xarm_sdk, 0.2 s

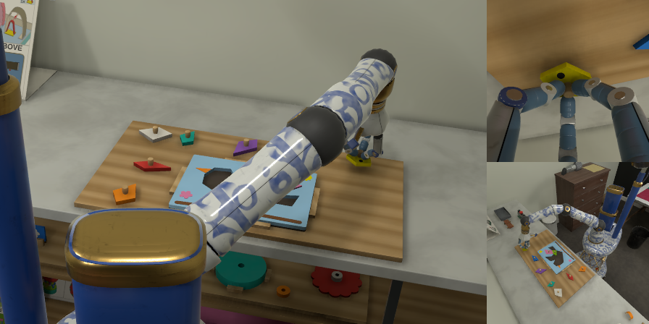R 565 -453 862, 31 -9 -95, 83 50 23, 10, tips 0 -12 146, 12 7 146, -11 6 146. Base. Camera -717 -37 1643, 84 -10 -53, -8 -99 6
arm.set_servo_cartesian([565.1, -452.9, 861.8, 166.3, 13.2, 117.9])
arm.set_gripper_position(58)
arm.move_thumb(0.0, -12.5, 145.7)
arm.move_index(11.8, 6.8, 145.9)
arm.move_middle(-10.7, 6.1, 145.9)
base.move(0.0, 0.0, 0.0)

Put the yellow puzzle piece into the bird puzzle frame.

arm.set_servo_cartesian([562.1, -427.0, 877.3, 166.6, 13.0, 107.6])
arm.set_gripper_position(0)
arm.move_thumb(0.0, -10.7, 145.0)
arm.move_index(8.4, 5.2, 144.4)
arm.move_middle(-7.5, 4.7, 144.5)
base.move(0.0, -0.2, 0.0)
